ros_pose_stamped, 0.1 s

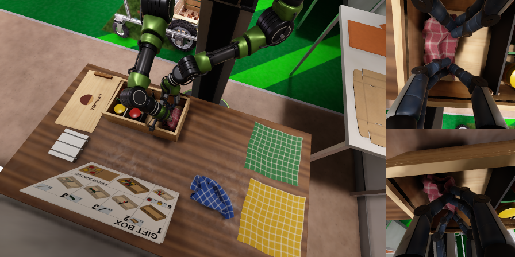R 440 -109 75, -25 -1 -97, 5 -100 0, 0, tips 0 -4 146, 12 8 147, -12 3 147. L 364 -114 76, 29 2 -96, 4 -100 0, 0, tips 0 4 146, 12 -8 148, -12 -9 147. Base. Camera 772 98 813, -41 -8 -91, -33 94 7
right_pose: {position: {x: 0.4402, y: -0.1092, z: 0.0754}, orientation: {x: 0.992, y: 0.024, z: -0.127, w: 0.003}}
right_gripper: {position: 0.0000}
right_thumb: {thumb_x: 0.0000, thumb_y: -0.0038, thumb_z: 0.1464}
right_index: {index_x: 0.0115, index_y: 0.0077, index_z: 0.1475}
right_middle: {middle_x: -0.0115, middle_y: 0.0034, middle_z: 0.1465}
left_pose: {position: {x: 0.3641, y: -0.1135, z: 0.0759}, orientation: {x: -0.989, y: -0.022, z: -0.146, w: 0.005}}
left_gripper: {position: 0.0000}
left_thumb: {thumb_x: 0.0000, thumb_y: 0.0045, thumb_z: 0.1465}
left_index: {index_x: 0.0115, index_y: -0.0075, index_z: 0.1476}
left_middle: {middle_x: -0.0115, middle_y: -0.0090, middle_z: 0.1473}
base: {forward: 0.0000, left: 0.0000, turn_left: 0.000}

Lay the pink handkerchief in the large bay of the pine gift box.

right_pose: {position: {x: 0.4415, y: -0.1163, z: 0.0718}, orientation: {x: 0.992, y: 0.024, z: -0.126, w: 0.004}}
right_thumb: {thumb_x: 0.0000, thumb_y: 0.0060, thumb_z: 0.1417}
right_index: {index_x: 0.0115, index_y: -0.0010, index_z: 0.1443}
right_middle: {middle_x: -0.0115, middle_y: -0.0010, middle_z: 0.1445}
left_pose: {position: {x: 0.3649, y: -0.1193, z: 0.0714}, orientation: {x: -0.989, y: -0.022, z: -0.146, w: 0.004}}
left_gripper: {position: 0.0005}
left_thumb: {thumb_x: 0.0000, thumb_y: -0.0058, thumb_z: 0.1418}
left_index: {index_x: 0.0115, index_y: 0.0008, index_z: 0.1439}
left_middle: {middle_x: -0.0115, middle_y: -0.0009, middle_z: 0.1444}
base: {forward: 0.0000, left: 0.0001, turn_left: 0.000}
